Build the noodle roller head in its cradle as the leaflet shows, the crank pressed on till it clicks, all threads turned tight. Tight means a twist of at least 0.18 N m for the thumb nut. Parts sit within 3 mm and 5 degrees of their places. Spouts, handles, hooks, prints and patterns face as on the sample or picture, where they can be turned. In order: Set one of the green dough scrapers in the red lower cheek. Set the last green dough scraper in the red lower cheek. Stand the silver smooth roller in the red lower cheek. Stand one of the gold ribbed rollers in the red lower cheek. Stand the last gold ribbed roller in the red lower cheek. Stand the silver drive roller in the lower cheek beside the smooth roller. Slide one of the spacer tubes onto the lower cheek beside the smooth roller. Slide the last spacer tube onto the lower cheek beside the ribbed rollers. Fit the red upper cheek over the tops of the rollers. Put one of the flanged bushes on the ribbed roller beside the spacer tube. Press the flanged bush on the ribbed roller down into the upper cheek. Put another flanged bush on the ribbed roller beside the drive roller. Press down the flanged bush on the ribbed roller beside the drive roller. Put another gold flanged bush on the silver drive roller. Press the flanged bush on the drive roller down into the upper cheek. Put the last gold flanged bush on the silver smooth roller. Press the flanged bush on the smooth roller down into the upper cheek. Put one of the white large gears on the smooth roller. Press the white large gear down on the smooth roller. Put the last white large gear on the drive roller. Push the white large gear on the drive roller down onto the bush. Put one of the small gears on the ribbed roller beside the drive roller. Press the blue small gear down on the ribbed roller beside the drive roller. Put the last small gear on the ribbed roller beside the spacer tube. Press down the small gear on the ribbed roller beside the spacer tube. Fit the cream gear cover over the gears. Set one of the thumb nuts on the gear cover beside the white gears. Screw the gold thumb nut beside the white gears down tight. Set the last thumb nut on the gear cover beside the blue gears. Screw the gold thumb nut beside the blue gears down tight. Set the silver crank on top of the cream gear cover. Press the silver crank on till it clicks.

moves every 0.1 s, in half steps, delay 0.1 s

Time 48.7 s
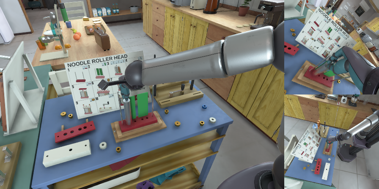C537 R479607389495599516469483594000t515539624i524552626m506556625r490543556l478542551e562524314

hold
Rt501510497
R502500499t501507498i500498499m500494497
R502498499t500502499i500499500m500498499
R503494498t500499500i500501500m500501500
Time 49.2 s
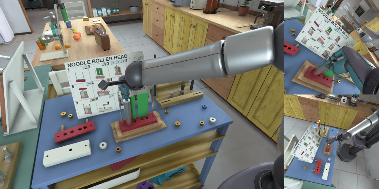C537 R479607389495599516469483594000t516539624i524552625m506556625r490543556l478542551e562524314

R503478498t499497500i500503500m500503500
R504458499t500495500i500506500m500505500
R502428499t500490500i501515501m500510500r500498503l501498502
R504404499t500492500i500511500m500507500r500497504l500499503
